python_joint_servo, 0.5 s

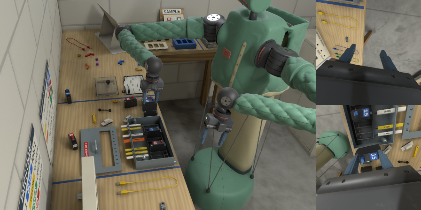R joints 77 44 -80 125 -101 95 7, 621 -99 170, 7 2 -100, 95 -30 7, 55. L joints 99 73 -97 133 -103 84 -58, 614 349 232, 28 6 -96, -85 49 -22, 72. Torso joints 727. Base. Camera 1388 973 1137, -49 -64 -60, -82 58 5
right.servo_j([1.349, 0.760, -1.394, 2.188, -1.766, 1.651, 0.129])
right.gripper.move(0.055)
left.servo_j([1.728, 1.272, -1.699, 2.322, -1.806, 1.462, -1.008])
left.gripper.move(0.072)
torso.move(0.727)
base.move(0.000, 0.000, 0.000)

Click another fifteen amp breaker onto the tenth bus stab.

right.servo_j([1.329, 0.669, -1.405, 2.099, -1.734, 1.672, 0.233])
right.gripper.move(0.047)
left.servo_j([1.729, 1.271, -1.698, 2.325, -1.807, 1.464, -1.004])
